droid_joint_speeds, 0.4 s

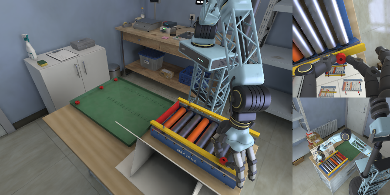R joints -53 51 14 85 -16 42 -21, 439 693 134, 4 7 -100, -7 100 6, 22, tips 0 -24 175, 30 95 176, 0 21 178, -30 94 176. Torso joints 626. Base. Camera 860 930 715, -30 -74 -60, -93 38 0

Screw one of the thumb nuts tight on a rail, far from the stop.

[-0.38, 0.00, -0.53, -0.07, 0.44, 0.07, 1.51, 0.96, 0.000, 0.000, 0.000, 0.000, 0.000, 0.000, 0.000, 0.000, 0.000, 0.000, 0.000, 0.000, 0.000, 0.000, 0.000, 0.000]
